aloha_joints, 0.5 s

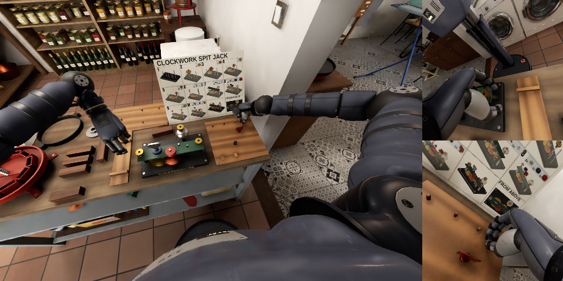R joints 81 61 -109 100 40 -44 70, 577 -321 845, 3 -1 -100, 100 -5 3, 10, tips 15 34 124, 24 58 125, 6 60 125, -10 40 66, -21 39 60. L joints 79 38 -82 75 114 -108 -117, 495 219 953, 0 -1 -100, 93 37 -1, 34, tips 15 -22 124, 23 -71 126, 6 -71 125, -10 -40 66, -22 -40 59. Torso joints 703. Base. Camera 119 -21 1404, 55 -16 -82, -28 -96 0
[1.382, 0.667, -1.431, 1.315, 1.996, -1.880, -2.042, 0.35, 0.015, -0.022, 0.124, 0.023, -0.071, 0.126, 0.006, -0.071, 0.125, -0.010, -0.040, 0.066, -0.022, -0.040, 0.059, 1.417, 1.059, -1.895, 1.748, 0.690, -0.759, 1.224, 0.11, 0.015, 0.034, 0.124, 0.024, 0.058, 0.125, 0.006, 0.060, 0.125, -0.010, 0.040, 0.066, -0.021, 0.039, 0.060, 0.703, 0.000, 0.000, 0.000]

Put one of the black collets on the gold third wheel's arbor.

[1.382, 0.667, -1.432, 1.313, 1.996, -1.880, -2.044, 0.35, 0.015, -0.022, 0.124, 0.023, -0.072, 0.126, 0.006, -0.071, 0.125, -0.010, -0.040, 0.066, -0.021, -0.040, 0.059, 1.493, 1.077, -1.855, 1.862, 0.766, -0.873, 1.178, 0.00, 0.016, 0.043, 0.122, 0.023, 0.055, 0.124, 0.006, 0.056, 0.123, -0.010, 0.040, 0.061, -0.020, 0.040, 0.054, 0.703, 0.000, 0.000, 0.000]
